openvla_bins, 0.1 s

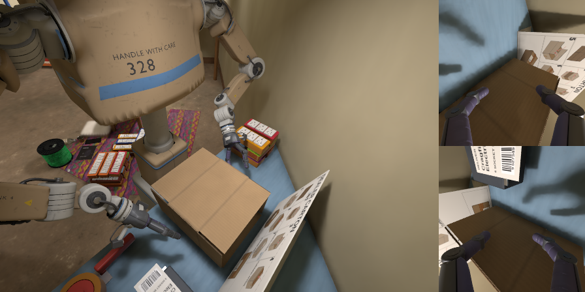R -155 259 602, 64 57 52, -65 3 76, 74, tips 0 -46 146, 0 45 146. L 79 88 811, 25 95 -17, 51 -28 -81, 84, tips 0 51 146, 0 -49 147. Base. Camera 741, 7 -71 -70

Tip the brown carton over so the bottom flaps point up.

132 132 133 113 141 115 151 128 128 128 128 128 128 127 134 128 120 134 121 170 128 128 128 128 128 128 128 128 128
